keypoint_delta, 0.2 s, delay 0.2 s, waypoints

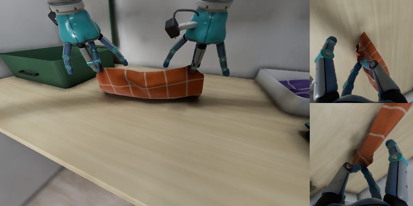R 105 90 302, -1 96 28, 27 -27 92, 0, tips 0 -2 121, 75 0 122, 0 6 121, -83 0 119. L -163 92 323, 5 96 28, -21 -26 94, 0, tips 0 4 124, 75 0 121, 0 -8 123, -76 0 122. Base. Head 4 34. Camera 1014, 0 56 83, 100 0 0

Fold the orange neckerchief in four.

R498528464500500500500500500t500522482m500468471r498500498 L498528464500499500500499500t500470476i500500500m500538464r499500500 B499500500
